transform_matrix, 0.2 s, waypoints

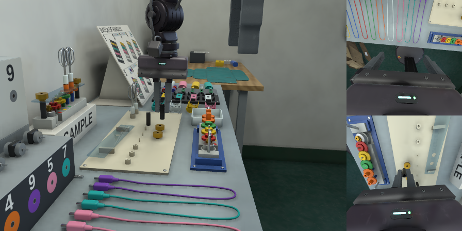R 500 -177 887, 1 0 -100, 100 -1 1, 11. L 366 131 1064, 0 0 -100, 0 -100 0, 110. Base. Camera 416 529 1082, 8 -95 -29, -100 -9 2
right matrix: 0.007 1.000 0.009 0.500 1.000 -0.007 0.001 -0.177 0.001 0.009 -1.000 0.887; gripper: 0.011
left matrix: 1.000 0.000 -0.002 0.366 0.000 -1.000 0.001 0.131 -0.002 -0.001 -1.000 1.064; gripper: 0.110
base: 0.000 0.000 0.000

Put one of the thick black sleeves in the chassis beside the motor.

right matrix: 0.009 1.000 0.007 0.439 1.000 -0.009 0.003 -0.111 0.003 0.007 -1.000 0.920; gripper: 0.009
left matrix: 1.000 0.000 -0.001 0.366 0.000 -1.000 0.000 0.130 -0.001 0.000 -1.000 1.063
base: -0.001 0.000 0.000
